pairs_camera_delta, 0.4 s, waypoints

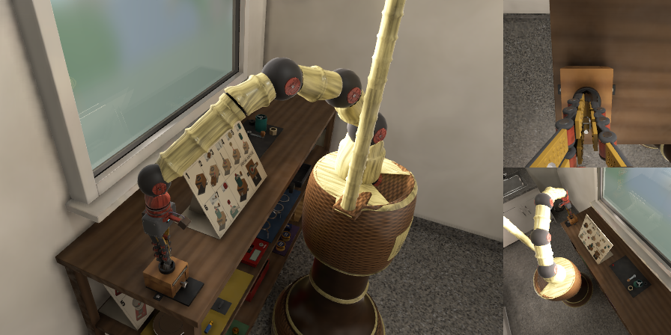R -252 258 1135, -3 81 58, 37 -53 76, 6. Base. Camera 1823, 4 -81 -58

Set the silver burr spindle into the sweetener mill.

position x=+0 y=+0 z=+0 rotation rx=+0.0 ry=+0.0 rz=+0.1 grip=+24 | base forward=+0 left=+0 turn_left=+0.0
